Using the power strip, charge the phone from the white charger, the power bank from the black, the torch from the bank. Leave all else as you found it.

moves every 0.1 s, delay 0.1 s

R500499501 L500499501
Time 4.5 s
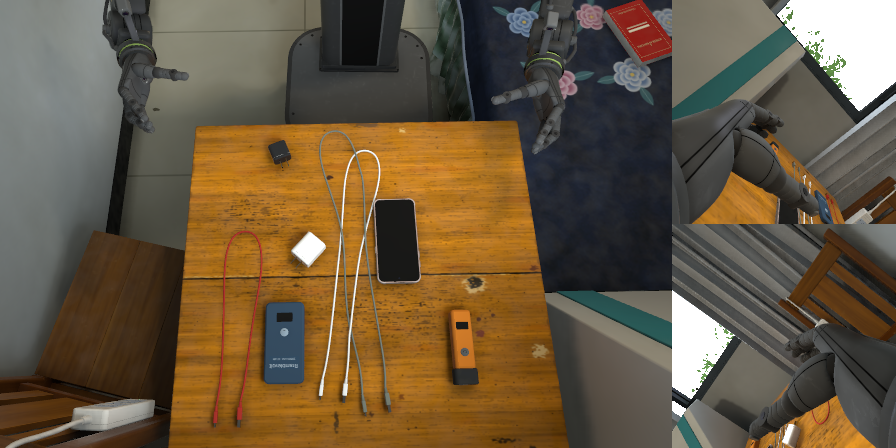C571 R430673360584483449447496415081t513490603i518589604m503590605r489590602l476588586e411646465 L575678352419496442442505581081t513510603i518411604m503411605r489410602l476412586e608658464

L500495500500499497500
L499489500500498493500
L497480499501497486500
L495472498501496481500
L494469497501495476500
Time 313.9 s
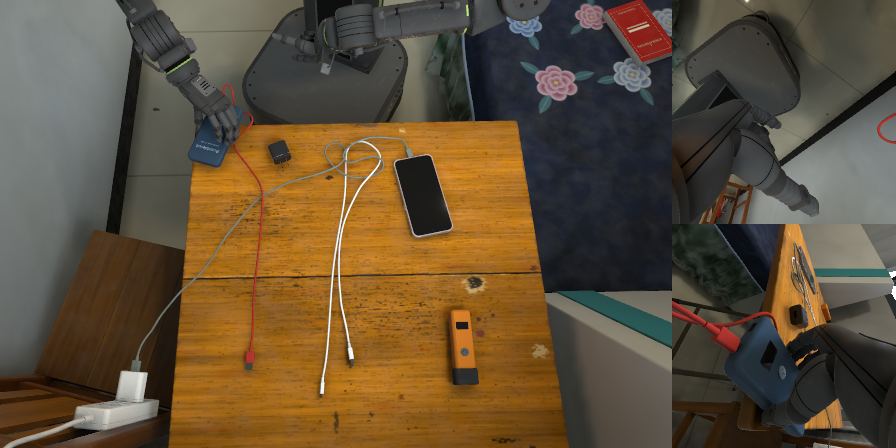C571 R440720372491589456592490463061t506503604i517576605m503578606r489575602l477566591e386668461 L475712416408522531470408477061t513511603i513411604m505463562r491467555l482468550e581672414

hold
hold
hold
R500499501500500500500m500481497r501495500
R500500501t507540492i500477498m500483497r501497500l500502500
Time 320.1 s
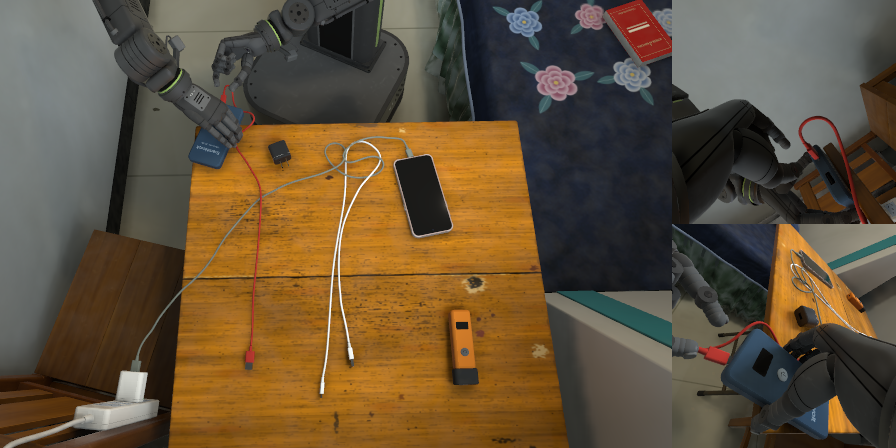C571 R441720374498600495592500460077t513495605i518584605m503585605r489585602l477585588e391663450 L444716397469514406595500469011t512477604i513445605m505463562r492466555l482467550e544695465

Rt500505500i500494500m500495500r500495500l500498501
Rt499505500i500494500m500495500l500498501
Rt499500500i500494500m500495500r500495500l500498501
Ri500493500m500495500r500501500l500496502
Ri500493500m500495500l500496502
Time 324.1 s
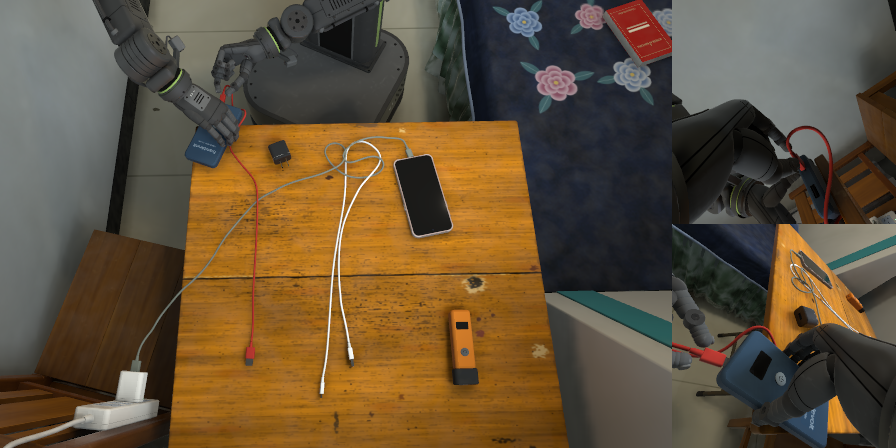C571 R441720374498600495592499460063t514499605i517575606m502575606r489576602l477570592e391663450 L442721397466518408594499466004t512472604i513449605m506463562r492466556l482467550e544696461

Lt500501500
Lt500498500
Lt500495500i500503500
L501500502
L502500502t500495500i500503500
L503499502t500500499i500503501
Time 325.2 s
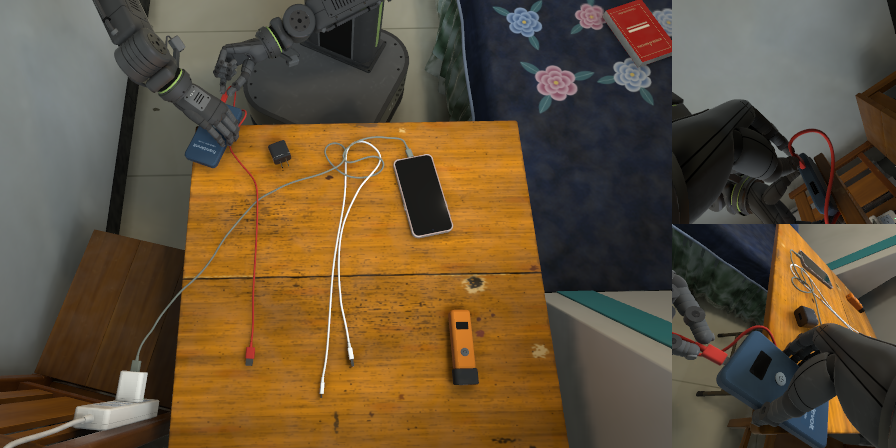C571 R441720374498600495592499460063t514499605i517575606m502575606r489576602l477570592e391663450 L443721397466518408594499466000t513469604i514456606m506463562r492466556l482467550e545696461

Lt503473486i505526484r500500497l501500498
Lt503483492i503516491m500500497l501499498
Lt506488495i502512494m500500497r500500498l501499498
Lt506492497r500500498l500500498
Lt507490495i502508495m500500497r500500498l500500498
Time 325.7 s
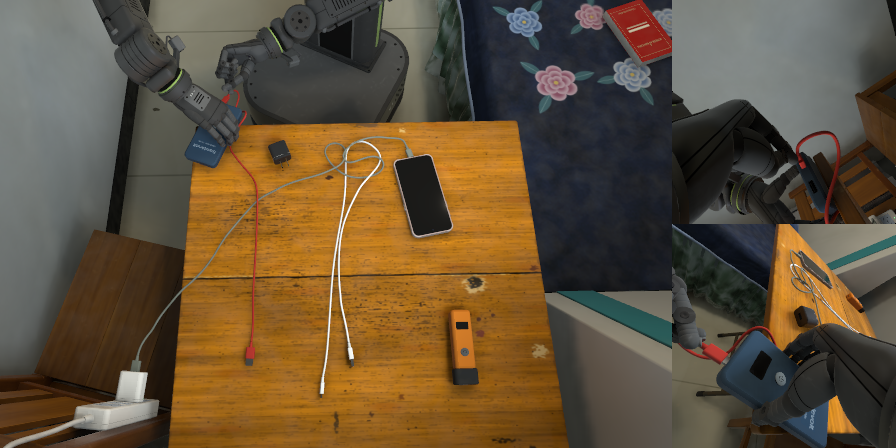C571 R441720374498600495592499460063t514499605i517575606m502575606r489575602l477570592e391663450 L444721396466518408594499466000t508457600i516469600m506463558r492466552l483466547e545696461

Lt507488494i502509494
Lt506493497i501504497m500500499
Lt505505502i499491503m500500502r500500502l500500501
Lt504514505i498481506m500500506r500500504l501502503
Lt504516505i498480506r500500503l500501504
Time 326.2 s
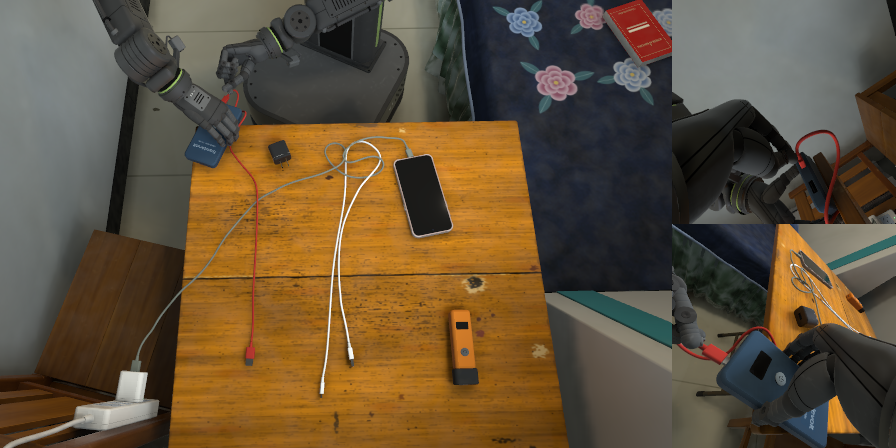C571 R441720374498600495592499460063t514499605i517575606m502575606r489575602l477570592e391663450 L444721396466518408594499466000t508458600i516467600m506463557r492467551l482467546e545696461

Lt503515505m499500504l500500503
Lt504512503i499486504r500500502l500499502
Li499493501m500500501
Li500498500
hold
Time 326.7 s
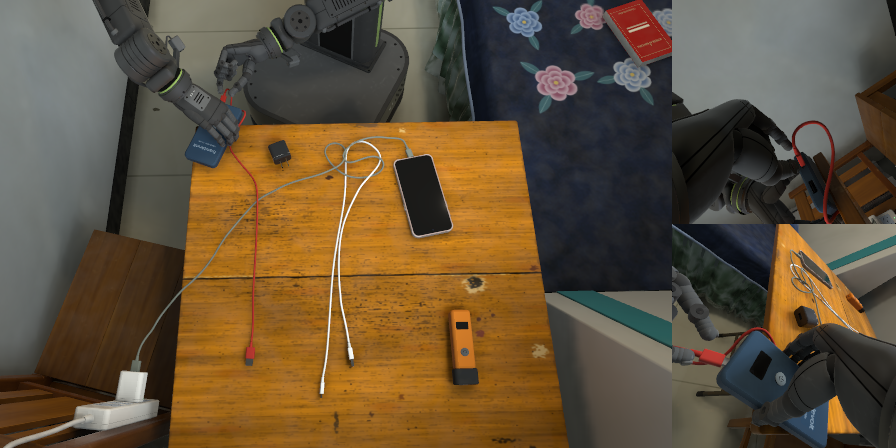C571 R441720374498600495592499461063t514499605i517575606m502575606r489576602l477570592e391663450 L444721396466518408594499466005t511473604i514448606m505463562r492467555l482467550e545696461

Lt501500500i499501500
hold
hold
L501500500501500502500
L501500500501500504500
L500501500502500506500
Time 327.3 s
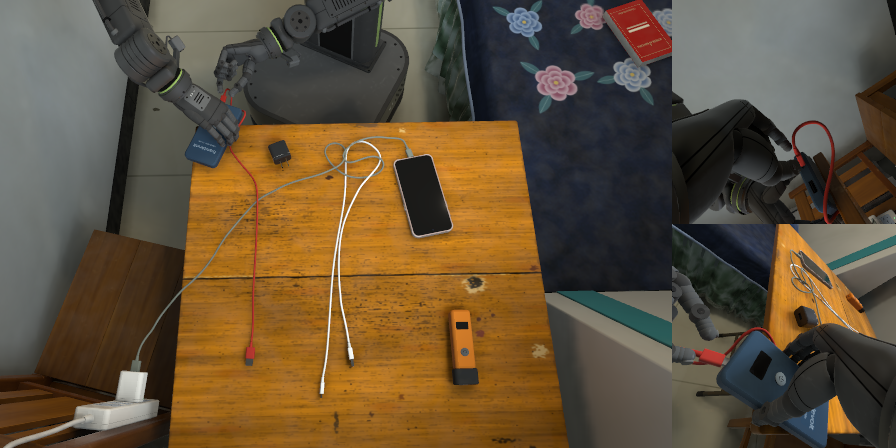C571 R441720374498600495592499461063t514499605i517575606m502575606r489576602l477570592e391663450 L444721396466518408594500466005t512473604i513448605m505463562r492467555l482467550e545696461

L500501500502500506500e487497518
L500501500502500506500
L501501500502500505500
hold
L501500500501500502500
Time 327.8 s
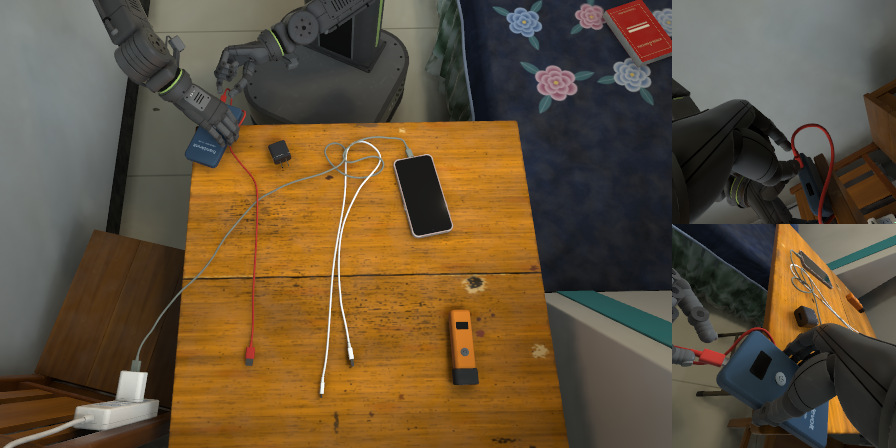C571 R441720374498600495592499461063t514499605i517575606m502575606r489576602l477570592e391663450 L443721396465518408594508466005t512473604i513448605m505463562r492467555l482467550e541695468

hold
hold
hold
L499500501
L498500501
L498500501
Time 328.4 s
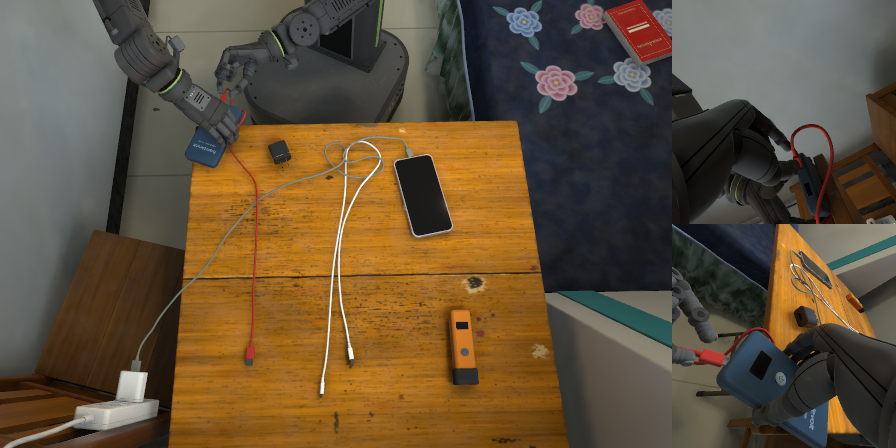C571 R441720374498600495592499461063t514499605i517575606m502575606r489576602l477570592e391663450 L443722396464518408593510466005t512473604i513448605m505463562r492467555l482467550e540695468

L498500501
L498501501
hold
L500501500
hold
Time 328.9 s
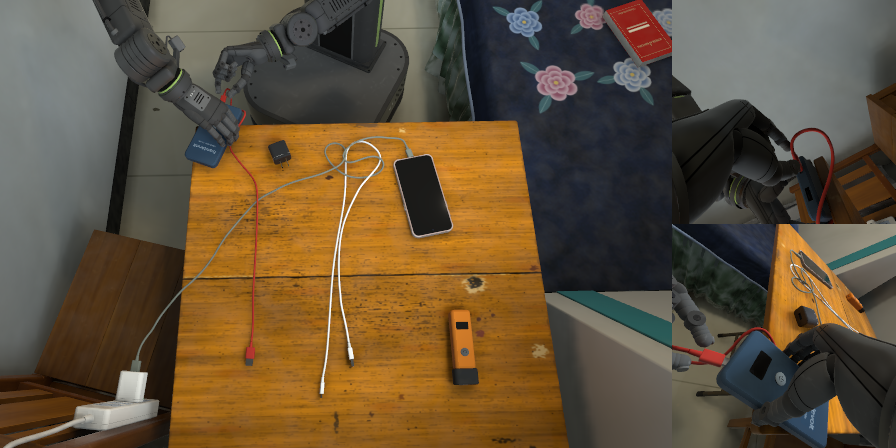C571 R441720374498600495592499461063t514499605i517575606m502575606r489576602l477570592e391663450 L442722397464518408593510466005t512473604i513448605m505463562r492467555l482467550e539695469

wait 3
L501500501
L501501501
hold
L501501500
L501501500
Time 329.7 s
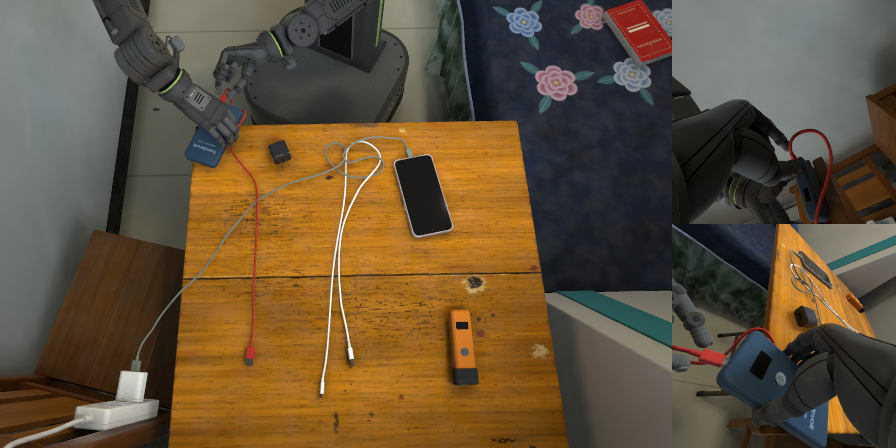C571 R441720374498600495592499461063t514499605i517575606m502575606r489576602l477570592e391663450 L442722397464518408593510466005t512473604i513448605m505463562r492467555l482467550e539695469

hold
hold
hold
Lt501498500i500503500
Lt500496500i500505500
Lt500496500
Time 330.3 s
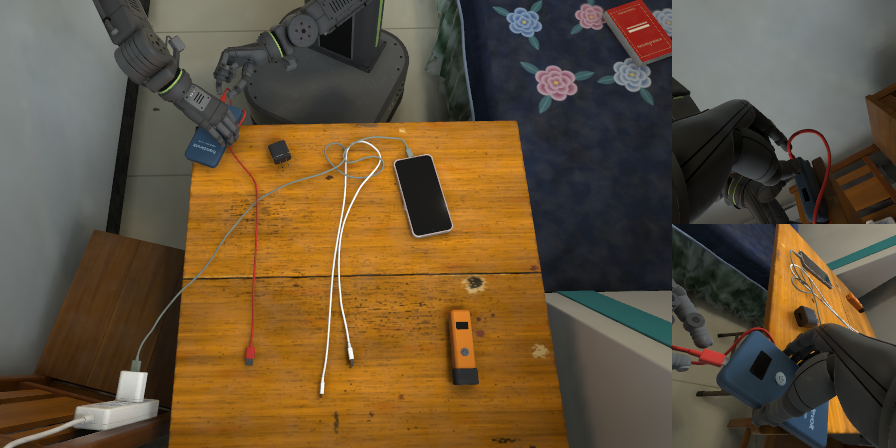C571 R441720374498600495592499461063t514499605i517575606m502575606r489576602l477570592e391663450 L443723397464518408593510466004t512472604i513450606m505463562r492467555l482467550e538695469

Li501504499
Lt502485494i503516493m500500498r500499498l500500499
Lt503476489i505524487m500500497r500500497l500500498
hold
L501500501t503475488i505525486m500500497r500500498l501500498
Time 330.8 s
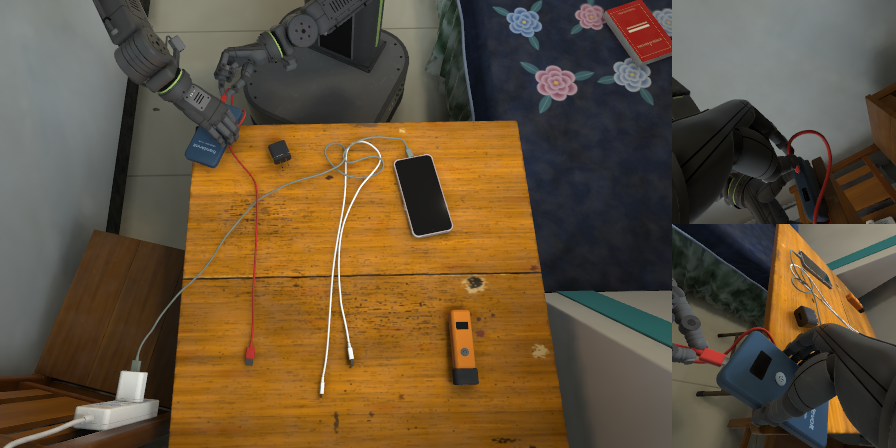C571 R441720374498600495592499461063t514499605i517575606m502575606r489576602l477570592e391663450 L443723397464518408593510466000t513467603i514456604m505463560r492466553l482467549e538695469

Lt503478489i505522488r500500498l501500498
Lt502486495i503514494m500500497r500500498
Lt501492497i502509497r500500498l500500498
Lt501493498i502508498m500500497r500500498l500500498
Lt500494498i501507498r500500498
L501499500t500496499i500505498r500499499l500499499
